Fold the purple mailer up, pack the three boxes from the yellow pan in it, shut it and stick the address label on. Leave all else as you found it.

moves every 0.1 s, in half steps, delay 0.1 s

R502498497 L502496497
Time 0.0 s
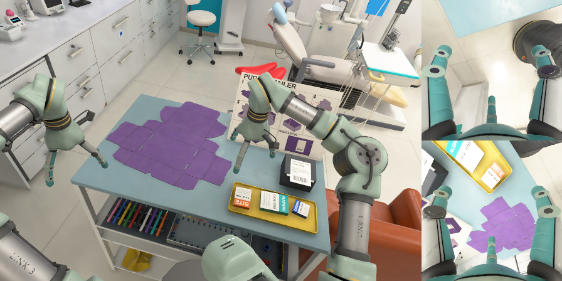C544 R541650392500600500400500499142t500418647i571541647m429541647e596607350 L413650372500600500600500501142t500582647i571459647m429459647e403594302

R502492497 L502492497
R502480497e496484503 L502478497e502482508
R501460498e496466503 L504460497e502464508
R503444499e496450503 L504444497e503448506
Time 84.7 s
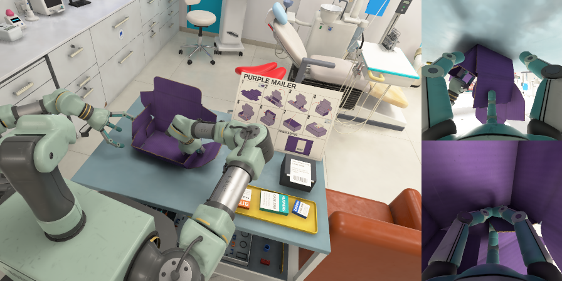C544 R498697437519588543576459550000t500495646i506504645m493509645e538619369 L430683443571568517441545567107t500562647i553469647m446470647e329647394

R500522496 L552500481497504501500m500499500e534512530
R500528496 L546500487497504501500e534508530
R502530497 L537500500m500497500e529508526
R502532497 L525502512
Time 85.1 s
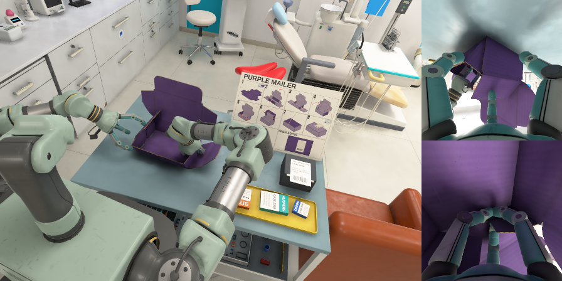C544 R498698437519588544576458550000t500496645i505505645m493510645e537620370 L438683440572568515442546567108t500562647i554469647m446470647e334648398

L520502522499500502500
L517502528m499498500
L516502529i499500500
L514502528
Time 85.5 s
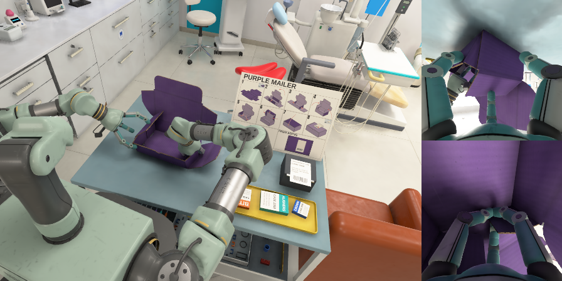C544 R498698437520587545576458550000t500497645i505505645m493511645e537620370 L441683444572568515442546567110t500562647i555469646m446468646e338649401

L510502524499500502500i498500500
L509502517
L506502510i496502501
Lm501501500
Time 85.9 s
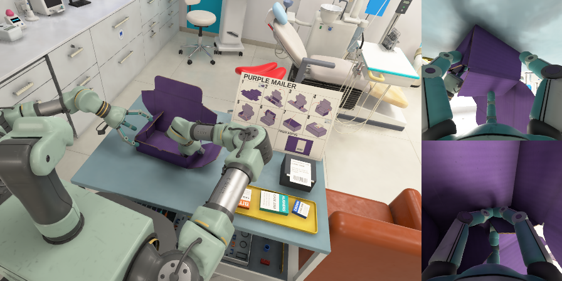C544 R498698437520587545576458550000t500497645i505505645m493511645e537621370 L442683447572568514443547567112t500562647i557467646m445467646e340649403

Li495503502m501502501
Li494503502m502502501
Li493504502
Li493504501m502502501
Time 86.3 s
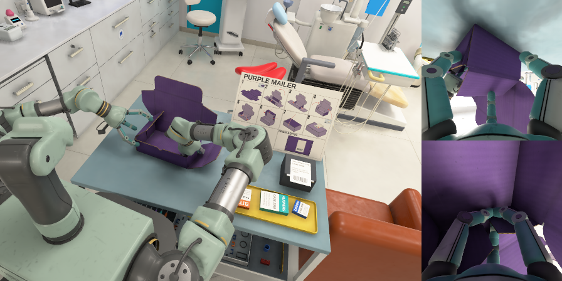C544 R498698437520587545576458550000t500497645i505505645m493511645e537621370 L442683447572568514443547567111t500562647i556468647m445468647e340649403

hold
Li493504500m502503500
Rt500511493i484489489m514485490 L503504502t500494500i499500500m506504500
Rt500510494i486490490m513486491 L507506499499500502500t500489500i501499500m510506500
